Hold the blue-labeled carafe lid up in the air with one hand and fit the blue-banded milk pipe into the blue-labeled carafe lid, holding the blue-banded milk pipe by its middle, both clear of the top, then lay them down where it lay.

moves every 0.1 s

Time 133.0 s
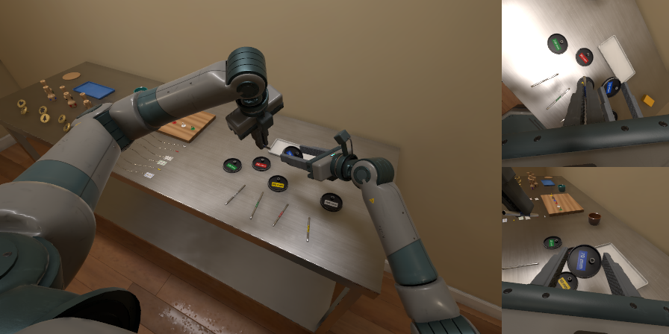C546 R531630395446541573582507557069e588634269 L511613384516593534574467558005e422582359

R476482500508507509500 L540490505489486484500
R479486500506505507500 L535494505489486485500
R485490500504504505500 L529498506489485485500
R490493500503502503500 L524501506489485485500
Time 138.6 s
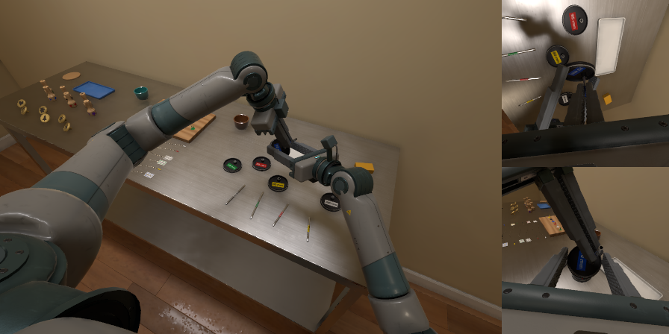C546 R522625396448529581585511551069e577640266 L529621392543589516530469590005e425593356

L499501500501501499500
L498504501
L497505502
L497506503
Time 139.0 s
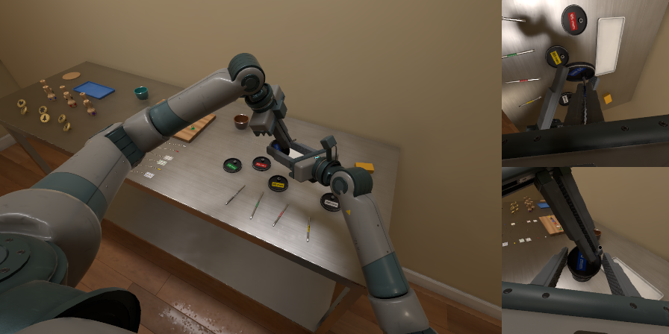C546 R522625396448529580585512551069e577640266 L528621393545588516530468590005e424594355

L497507503
L497507503
L497507503
hold
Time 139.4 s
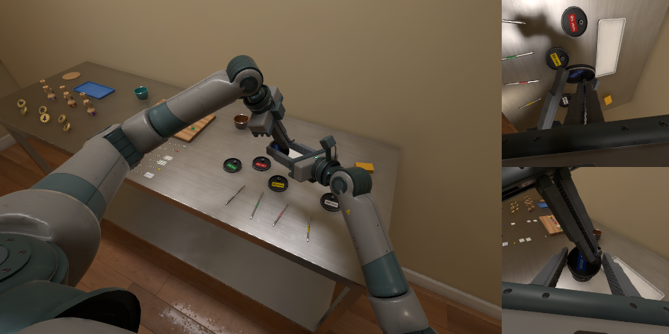C546 R521626396448529580585512551069e577640266 L528623393545588516530468590005e423594355

L498503501
L500500499
L501497498
L502495496
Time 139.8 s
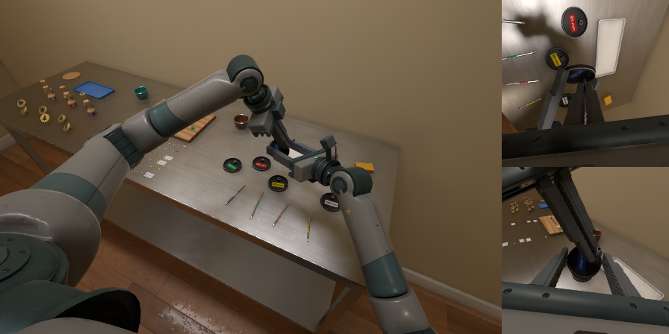C546 R522625396448529580585512551069e577640266 L528622393545588516530468590005e424594355

L503494496
L503495497500500500500
hold
hold
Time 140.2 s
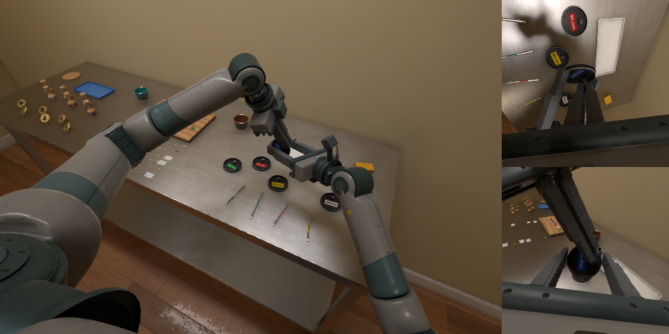C546 R522624396448528581585511551069e577640266 L528621393544588516530468590005e424594355

hold
L501498498500500499510
L501498497500500499509
hold
hold
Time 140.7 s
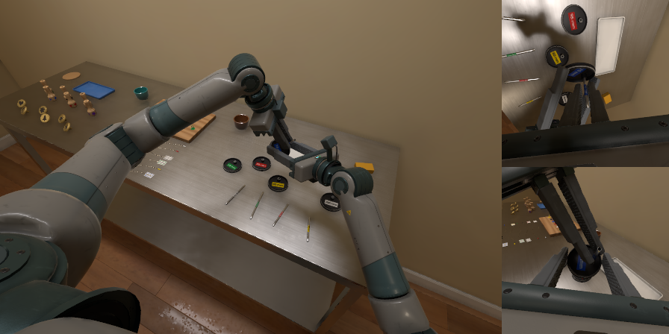C546 R522625396448529580585511551069e577640266 L529621393545588516530468590014e424594355

L498496498500500500506
L496491498
R504501498499500499500 L489484496500500500513
R509505498497498497500 L482479494
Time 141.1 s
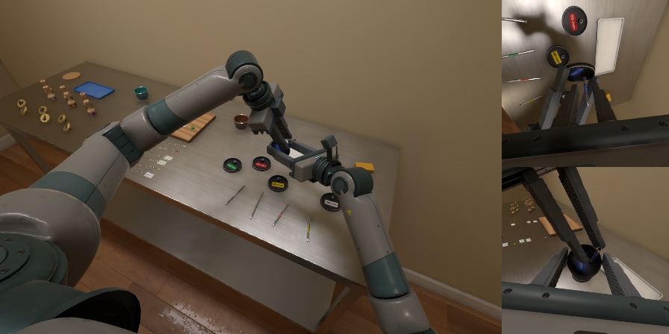C546 R522625396448529580585511551069e577640266 L527619392545588516530468590027e423593355

R516510497495495493500 L471476493500500501506
R523516496492492489500 L461476492
R529521496489490487500 L453479492500500500506
R531523495488489486500 L448484492
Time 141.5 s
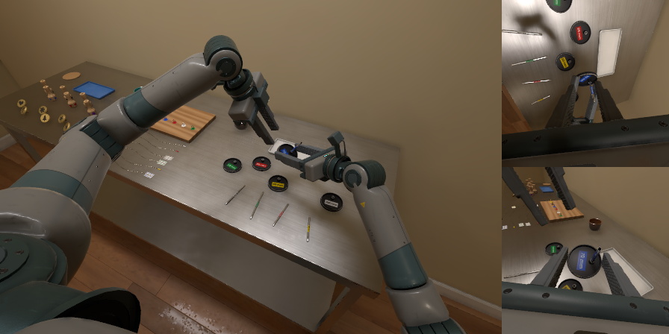C546 R529630395446541573582506557069e587634270 L514611390545588517530468590039e412588353

R530524495488489486500 L448489493
R528525495488489486500 L452493494
R526526495488489486500 L461496495
R526527495489489485500 L473497497
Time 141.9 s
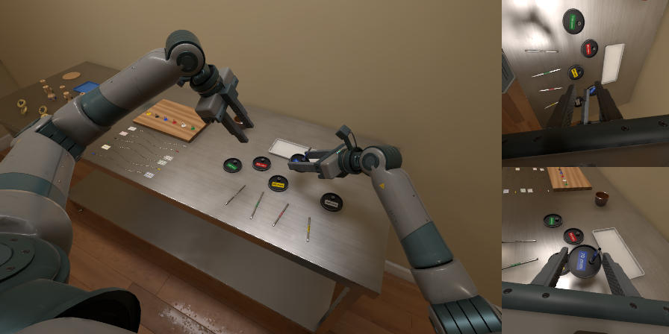C546 R539640394446560558574502567069e597624276 L497608388545588517530468590039e396583346

R522527494489490486500 L485498497
R519526495490491487500 L494499498
R515526496492493490500 L498499498
R511527497
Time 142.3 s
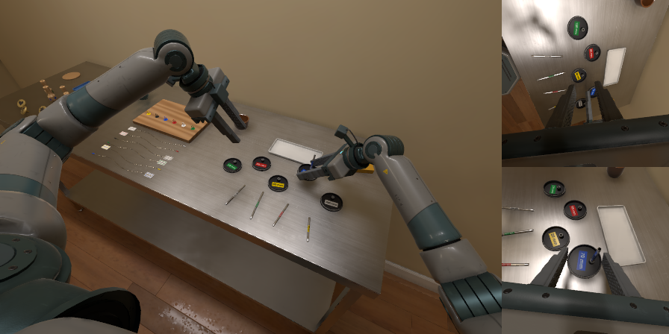C546 R546650393451575544566499575069e600616282 L493608388545588516530468590039e392582344

R507524497
R503518497
R502511498e493504500
R501507499
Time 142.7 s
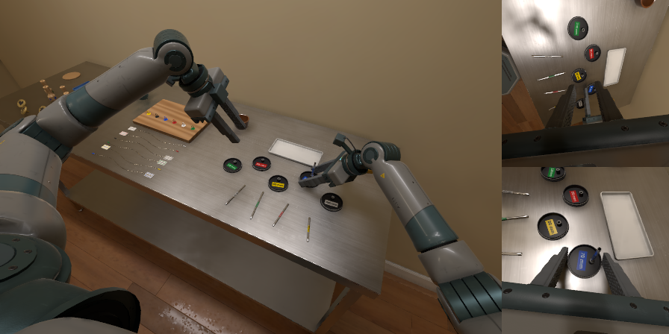C546 R548657393452577542565499576069e599618281 L493608388545588516530468590039e392582344

R500504499
R500503499
hold
hold
